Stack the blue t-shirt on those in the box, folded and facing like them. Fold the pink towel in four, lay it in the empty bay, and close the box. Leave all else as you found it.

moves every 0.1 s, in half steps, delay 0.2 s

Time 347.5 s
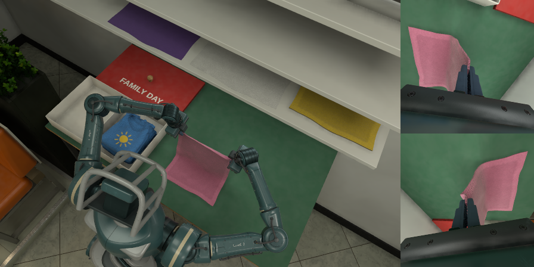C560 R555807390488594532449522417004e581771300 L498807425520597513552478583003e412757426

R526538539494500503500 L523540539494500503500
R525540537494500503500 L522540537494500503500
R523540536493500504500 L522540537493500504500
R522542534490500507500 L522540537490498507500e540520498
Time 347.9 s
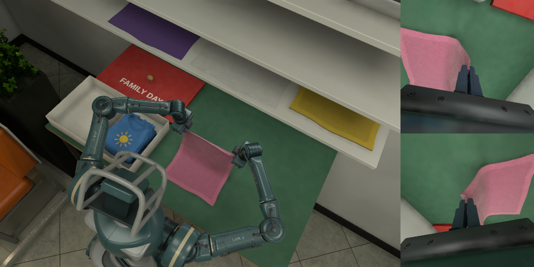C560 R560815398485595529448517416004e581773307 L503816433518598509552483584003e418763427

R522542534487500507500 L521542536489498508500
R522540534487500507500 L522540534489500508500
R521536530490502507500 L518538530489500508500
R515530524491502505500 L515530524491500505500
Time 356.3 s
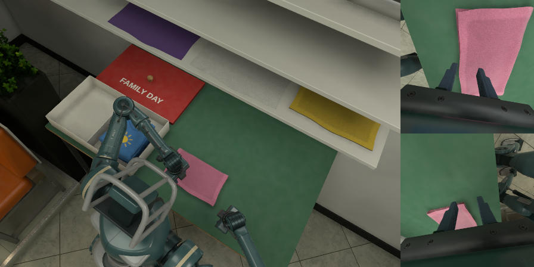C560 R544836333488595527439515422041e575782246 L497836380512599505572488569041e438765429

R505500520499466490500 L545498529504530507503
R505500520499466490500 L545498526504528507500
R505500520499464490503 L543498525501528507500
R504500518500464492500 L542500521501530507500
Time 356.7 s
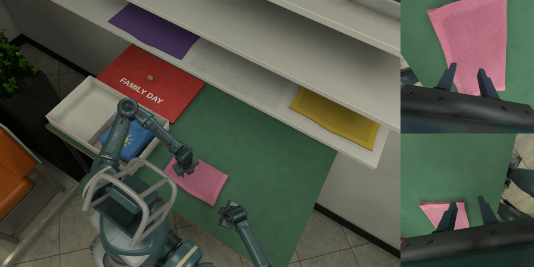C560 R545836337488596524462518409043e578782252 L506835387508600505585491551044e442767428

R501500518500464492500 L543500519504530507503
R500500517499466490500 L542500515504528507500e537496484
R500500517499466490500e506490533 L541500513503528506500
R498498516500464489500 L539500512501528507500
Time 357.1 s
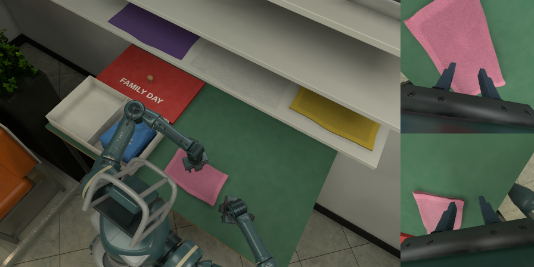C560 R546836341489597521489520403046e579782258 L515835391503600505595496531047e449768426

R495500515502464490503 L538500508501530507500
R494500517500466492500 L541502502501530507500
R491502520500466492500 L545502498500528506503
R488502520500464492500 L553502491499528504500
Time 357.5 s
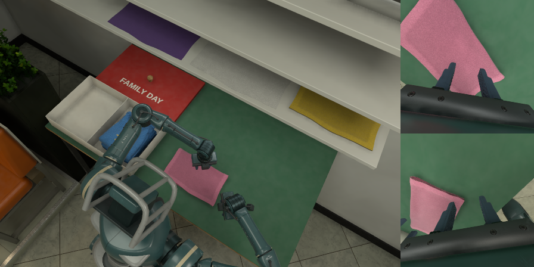C560 R545836344491598518516519403049e581780265 L524835394498600506599501510047e457768423

R487504521502464493500 L555504488499528504500
R485504522502464493500 L558506486499530504500
R484506524503464492503 L558508483499530504500
R483508522502466490500 L554510481500528506500
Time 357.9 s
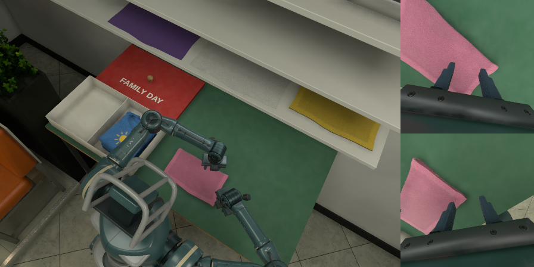C560 R543837349492598516543518411049e582780272 L535835392495600505599505489050e467771417

R484510521500466492500 L554512481500528506500
R487512518502466493500e499496528 L547514482499528504500
R488512514502464493500 L538516485499528504500
R491514511500464492500 L528516489500528503500
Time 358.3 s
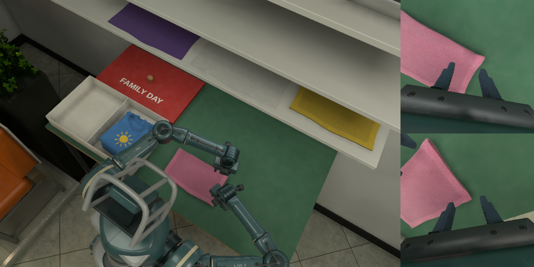C560 R539838354494599515565516426052e582781280 L547838388492600505594509468050e478775407

R494520508500466492500 L520522492499528504500
R496532504501478496500 L511532497500520503500
R499542501501488499500 L504544499500510500500
R500540500501496499500 L500542500e506516497
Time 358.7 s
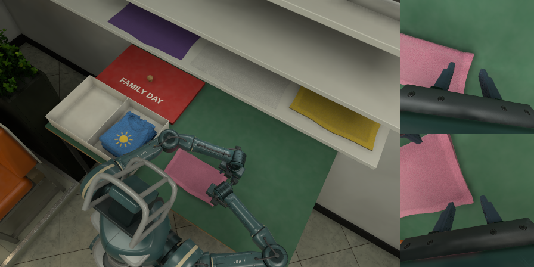C560 R538842356495599515583512445052e582781285 L553842386490599506585512449050e485779399

R500530500 L499532501500500500500
R501518499 L500514500
hold
hold
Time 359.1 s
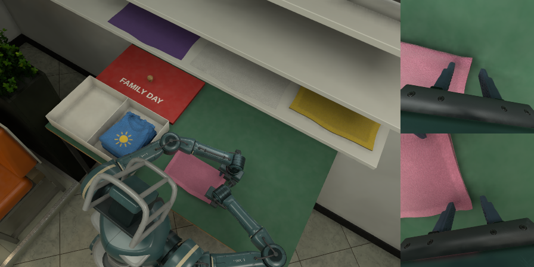C560 R537850356496599515584512447052e582785285 L553850386490599506584512447050e486783397

hold
R496510499 L496512499
R493522498 L494522497
R494524497 L494524497
R499518499 L499518499
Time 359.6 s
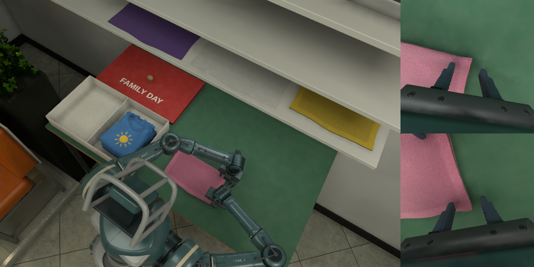C560 R537851356496599515584512447052e582786285 L552851386490599506584512447050e486783398

R500512500 L500514500
R500508500 L500510500
R500506500
hold
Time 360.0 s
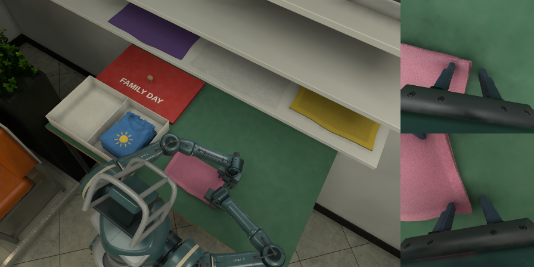C560 R537855355496599515584512447052e581788286 L552854385490599506584512447050e486786398

hold
hold
R497504503500500503493 L499506501500500500495
R496504504500500503487 L497506503501500501488
R493504504501500504500e500494503 L494506506
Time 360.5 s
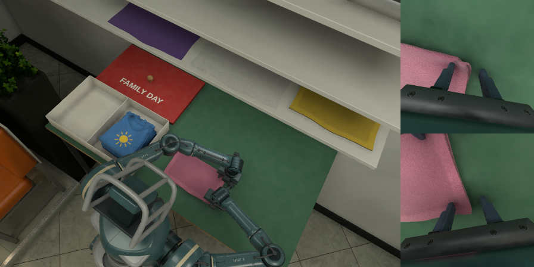C560 R537855355496599515584512447051e581788286 L551855385489599506584512448051e486786398

R493502504504500504493e499494501 L493506507501502504482
R491502505504500504500e500502497 L493506507503500506500
R493502504503500506493 L494506506503500506484
R494502506504500507500 L496506504503502506500
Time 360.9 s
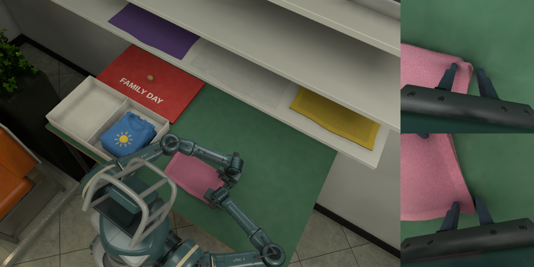C560 R535855356494598517584514447033e581787286 L550855386487599508584515448038e486785398

R496502504504500507492 L493506507504500507492
R494502506505500509500 L490504507505500509500
R496502504505500509492 L493504504505500509492
R493504504505500511500 L493506507508500511500
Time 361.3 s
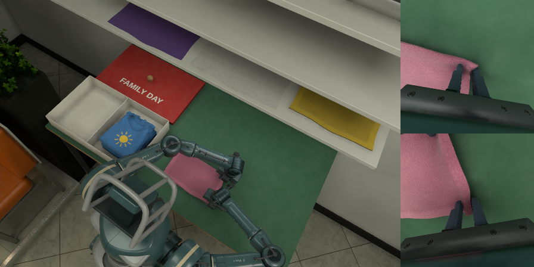C560 R534855357489597520583520448020e581789285 L549855387483598510583520448019e487786396

R493504501507500513493 L494506506508500514493
R493506501505500511500 L493508507505500511500
R493506501 L493508507503500506500
R493506501500498503494 L493508507501500501494
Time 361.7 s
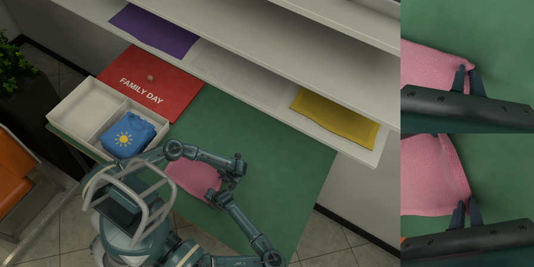C560 R533855358481595525581530449011e582790281 L548854388474595516581530449012e489786392

R494506500499498501494 L494508506501500501494
R496506499499500501495 L496510504499498501495
R496508499499500501495 L497510503499500501495
R497506497499500501495
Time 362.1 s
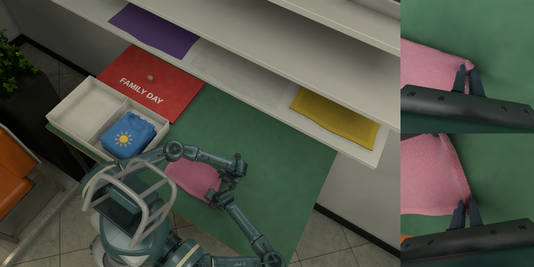C560 R532855358479594526580531450009e582791280 L547854388474595517580531449009e490786391

hold
hold
R496494499497498500500 L496498501
R493480501496498499500 L494484503499498499500
R490464504496500496500 L490466507497498497500
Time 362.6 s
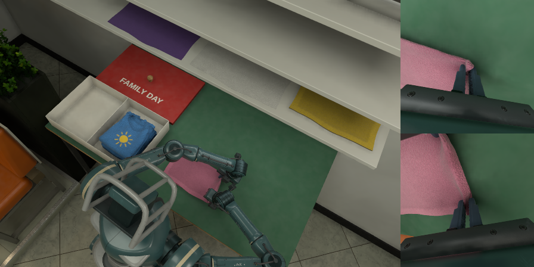C560 R532855359479594527580532449009e582791280 L547854388474595517580531449008e490786391

R484450507496500496500 L488450511497500497500e481462529
R481446510497500494500 L484446512497500494500e477456536
R476448512496500493500 L481446515496500493500
R471452516493500493500 L474450519496500493500
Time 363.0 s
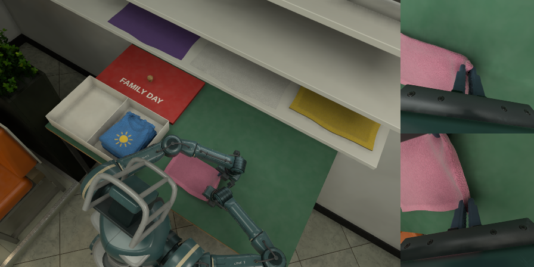C560 R530848360481595525581529449006e582787283 L545848389475596515581529449008e487782395

R466456519493500493500 L471454522496498493500
R463462522495500491500 L467460523495498491500
R460468522495500491500 L463464525495500491500
R457474525492500491500e475466572 L460470530493500490500
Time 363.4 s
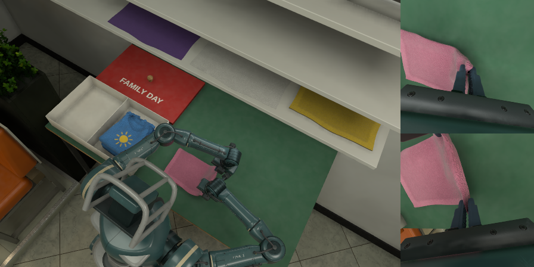C560 R524837363486597521582523448006e580781293 L540838392480597512582523448008e480774405

R456478526493500490500 L458476529493500490500
R453482529492500489500 L457480530493500487500e433484548
R451486527492500489500 L457482530493500487500e431486544
R451490527492498489500 L454488533493498487500
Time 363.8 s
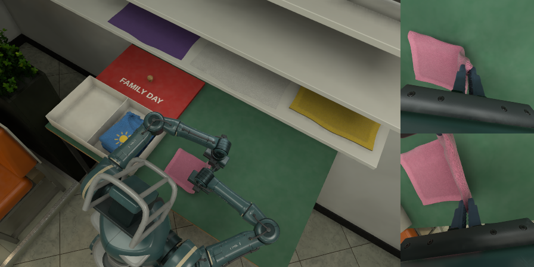C560 R516831368494598517584515447006e575774308 L532832397487599507584515447008e468771416

R450496529492498489500 L454492533493498487500
R451504530492500489500 L456500532492500489500
R453512529492500489500 L456508532493500490500
R454518527492500489500 L456516532495500489500
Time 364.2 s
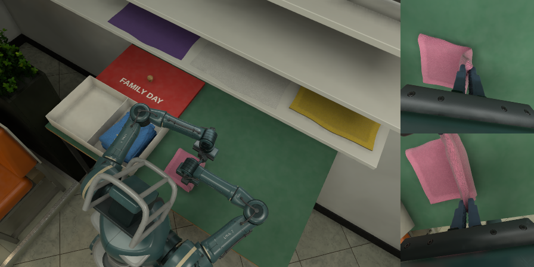C560 R506829375502599511585504447006e565770324 L522829403497600502585504447008e453769425

R456522526492500489500 L457520530493500487500
R454526525493500490500 L458524529493500487500e429514518
R456530526492500491500 L461526529493500487500
R459532523490500490500 L461528529493500487500
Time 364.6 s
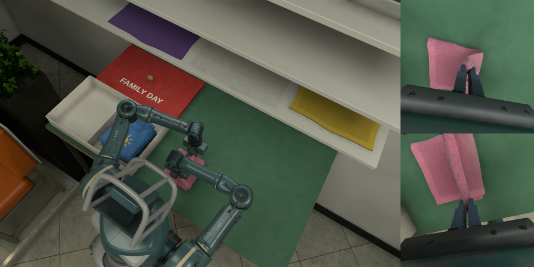C560 R496832381512599506585493447006e553769337 L513832409505600496585494447007e438773431

R460536522492500489500 L463532528493500487500
R463540522492500489500 L466536525493498487500
R466544519493500490500 L470540523495498489500
R474542514493500490500 L476540518495500489500
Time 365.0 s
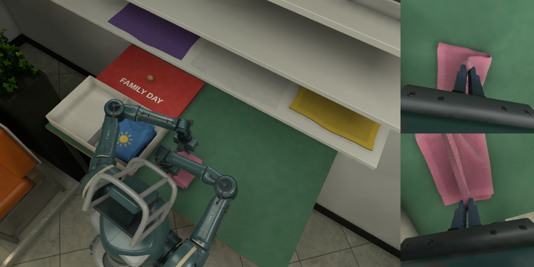C560 R487838386519598500583484447006e540771346 L504839414513599491583484447007e424778433

R481538510495500491500 L483536514495500491500
R489530505496500496500 L490528510496500493500
R491522503497500497500 L496520507
R496512501
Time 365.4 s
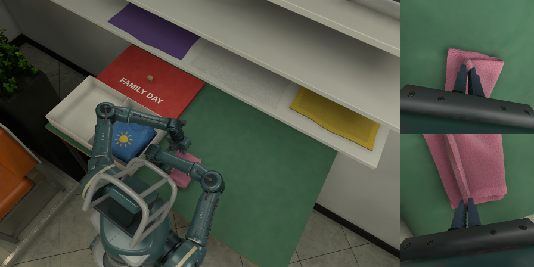C560 R482846389527596496582475448006e528776351 L499847418520597486582475449007e414783433

L500502506500498497500
L501500504
hold
R501502499499500501508 L503500503501500499507
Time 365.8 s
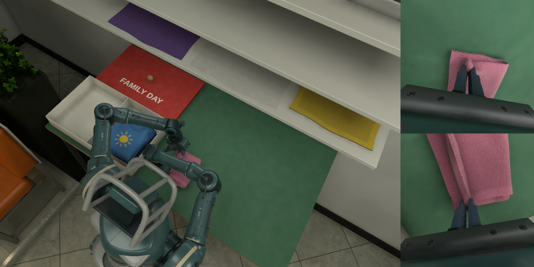C560 R481849390529596495581473448006e526777352 L498850418522596485582473449007e412785433

L501498504
R500500500499500501512 L500498503500500500511
R497498503 L497496503501500501500
R494496506503500503500 L493496504503500503503
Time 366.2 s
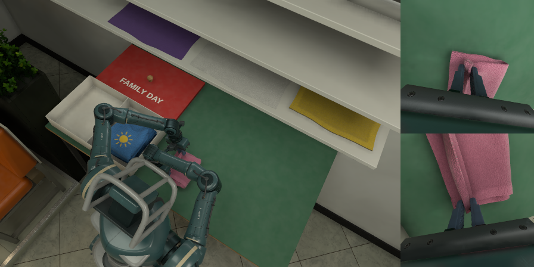C560 R481849389528596495581473448014e526777352 L498850418523596485582473449014e412785433

R487496510504498507500 L486494508504500507500
R480494514507500510503 L480494514505500511500
R477490517508500514500 L479492515508500514500
R477484514510500516504 L477484514511500514505
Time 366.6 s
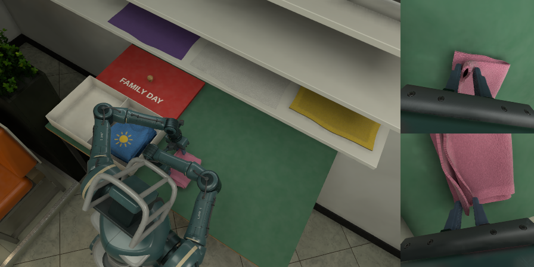C560 R479848391526597496582476449023e526777352 L496849420520597487582476449025e411784433

R483472511510500516500 L483470511511500514500e508472500
R489460505508500511503 L489460508508500511505
R500456497507502510500 L494462503504500507500
R512456486505502509507 L496470499500500503509
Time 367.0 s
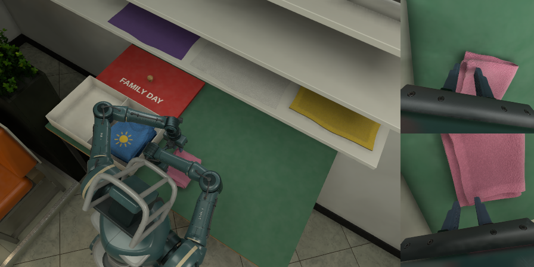C560 R474845393515599502584488447030e528777351 L492845422510599494584488447030e412780433

R523448472505504509500 L497468497
R530442465507506510500 L496466496
R522460476 L496478496
R509486492
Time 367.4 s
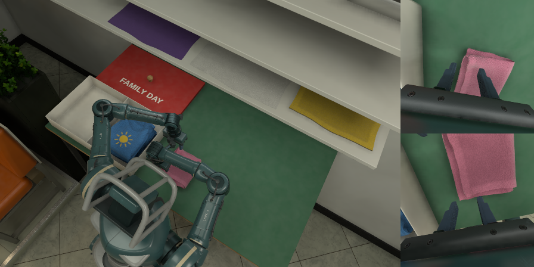C560 R476834391509599507584497445040e536772348 L491837423507600495584492447044e413777433

R500500500500500500500
hold
hold
R527488476500504500508 L499502496500500500504
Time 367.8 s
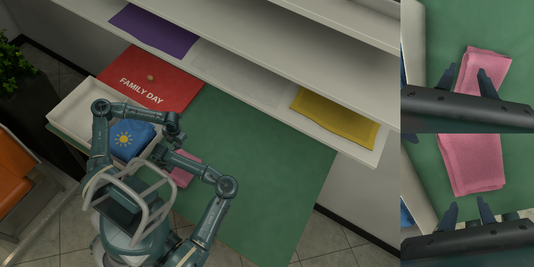C560 R479829388506599509583500444040e541769345 L490834422507600495584491447044e412776433

R557476453501508501515 L495502489499500499508
R572474442501510501500 L493502484497500497500
R570480443499508501510 L493502484499500496500
R572484445499508501500 L492504486
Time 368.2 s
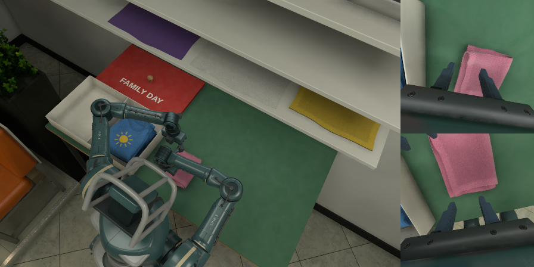C560 R485827383505599510581501442051e548768340 L490835421507600495584491447052e411776433

R576486443500508500507 L492504483499500499503
R576486443500508500500 L493504481497500497500
R575486445500508500507 L493504481497500497500
R576486446500508500500e550496413 L492508483497500497500
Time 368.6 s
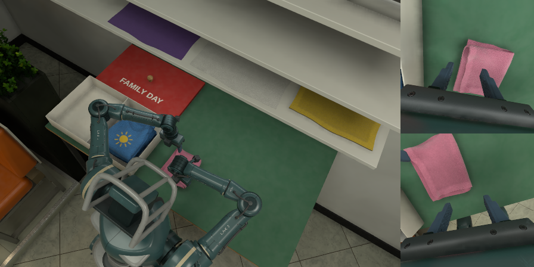C560 R501823371505599510577502437068e563767326 L488835418509599494584489447055e409777432

R577484445497508500508e546498409 L492510483497500497500
R576484446497508500500e538502407 L492514483497500497500
R575484448499506501508e532504403 L492516483499500496503
R575486448499506501500 L493520481497500494500
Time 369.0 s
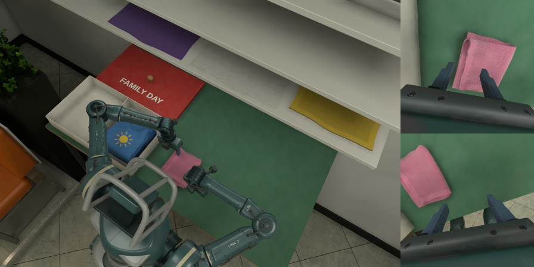C560 R517820359505599509573503432083e574766307 L486837414512599492584486448055e406778432

R573486449497506500506 L495522483
R569488456499506499500 L495522486497500497500e493502498
R559490463500504500500 L495520489497500497500
R542494471 L496514490
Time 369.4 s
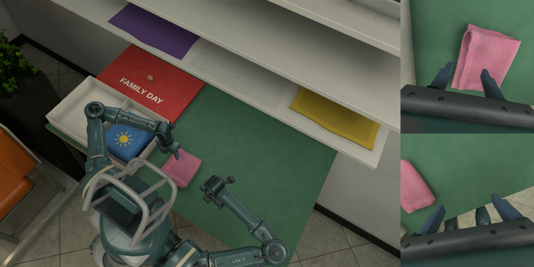C560 R533816348504600508570503429097e580768286 L485841410515598490583482448058e404780432

R526496481497502500500 L496512493499500499500
R514498492
R504498499500502500503
hold
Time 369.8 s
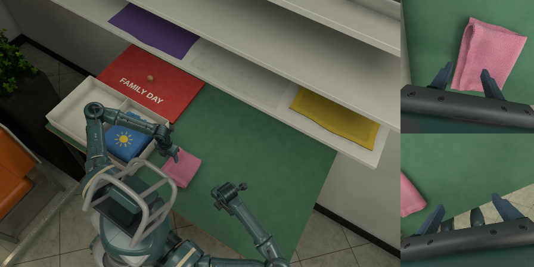C560 R543815341504600508569503427097e581770274 L484844408517598489583480448058e403781431

hold
hold
hold
L500516500
L500530500501500501500
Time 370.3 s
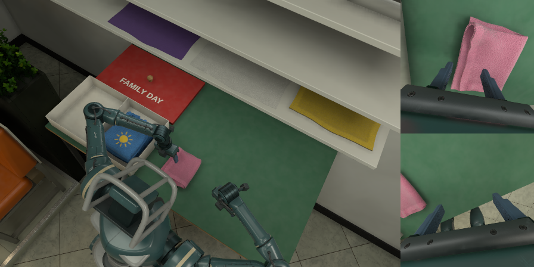C560 R543815341504600508568503427100e581771274 L484845408517598489583480448058e402781431

L497534500
L500530500
L500524500
L500518500
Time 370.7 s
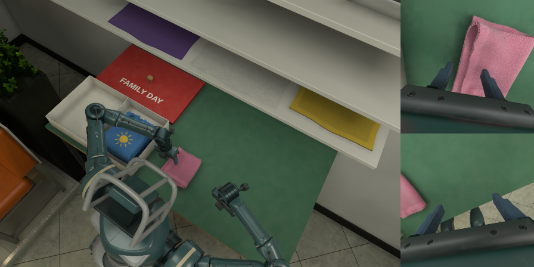C560 R543815341504600508568503427100e581771274 L484850408516598489583481448058e403783431

L500512500
L500508500
hold
hold
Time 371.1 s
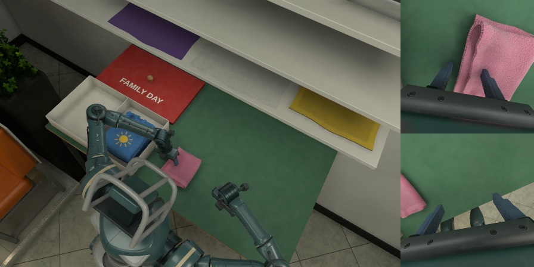C560 R543814341504600508568503427100e581770274 L484854408516598490583481448058e404785432

hold
L501502499499500499495
L506504497497500497488
L507504496497500494500
L506502497496500493491
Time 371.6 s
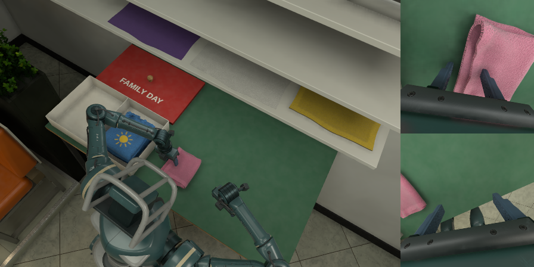C560 R543815341504600508568503427100e581771274 L484854407517598489583479448053e404785432

L507502496496500493500
L506502497496500493492
L507502496495500491500
L506504497493500490493
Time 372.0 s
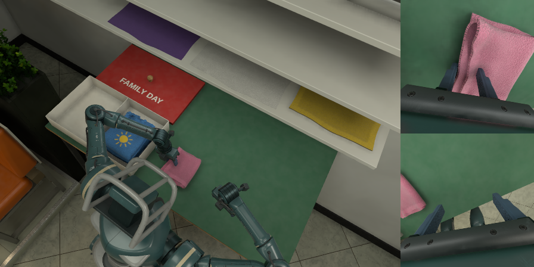C560 R543815341504600508568503427100e581771274 L486854407522597486582474449036e402786431

L507502496492500489500
L507502496492500489492
L507504496493500490500
L506504494496500493490
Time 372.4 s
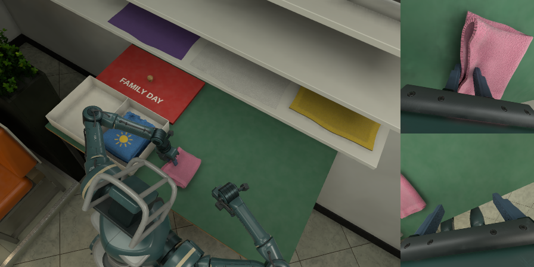C560 R543814341504600508568503427100e581771274 L487854406530594481580465451023e399787430

L509506495499500496490
L509508492499500499491
L507508493497502500491
L504508493497502500492
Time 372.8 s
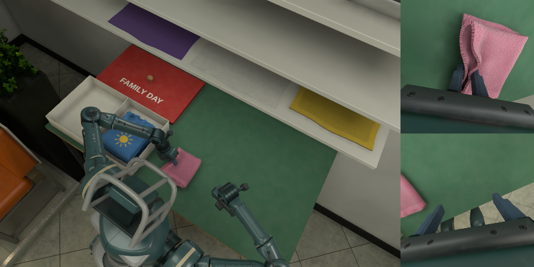C560 R543814341504600508568503427100e581771274 L488854406534592479578460452016e397788430

L503508494500500500492
L503508494500500500492
hold
hold
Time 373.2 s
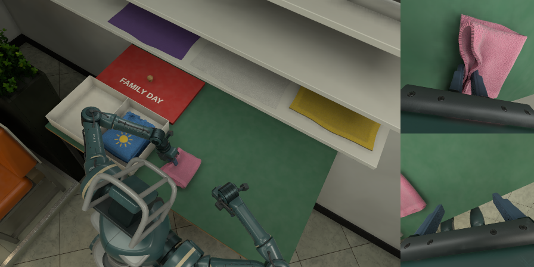C560 R543814341504600508568503427100e581771274 L488854405534592479578460452016e398788430

L506494494
L509480492499500501500
L510462490500500503500
L511444492501500504500e515472507
R500500500 L510436493503500503500
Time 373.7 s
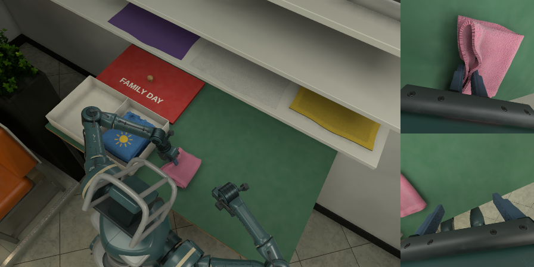C560 R543815341504600508568503427100e581771274 L489852405534592479578460452015e398787430

L509436495503498503500
L509436495501492504500
L509436495501486504500
L506436494501482501500
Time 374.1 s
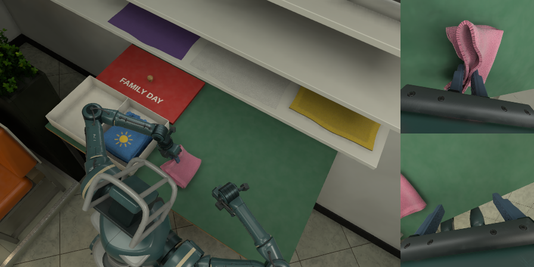C560 R543815341504600508568503427100e581770274 L491839403532593480579463452015e401782431

L504438496501480501500
L503436494501480504500e510462499
L501438496501480504500
L497438500500476503500
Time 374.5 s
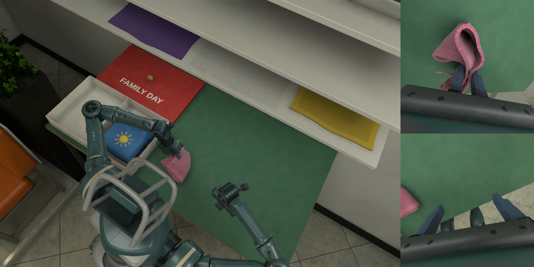C560 R543815341504600508568503427100e581771274 L493825402532594486585465462015e403776431

L491438505500472503500
L486440508500470503500
L481442510500472503500
L477448511501474504500
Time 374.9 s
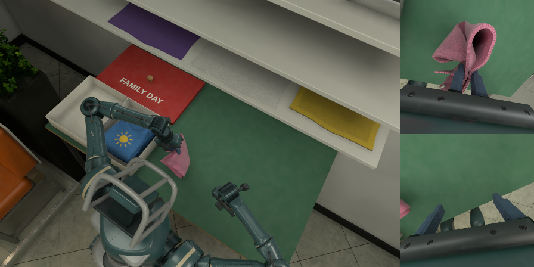C560 R543815341504600508568503427100e581771274 L492812402532594492592467478015e404769430

L480458511503478503500
L486470508501484501500
L490480507500490500500
L494490503
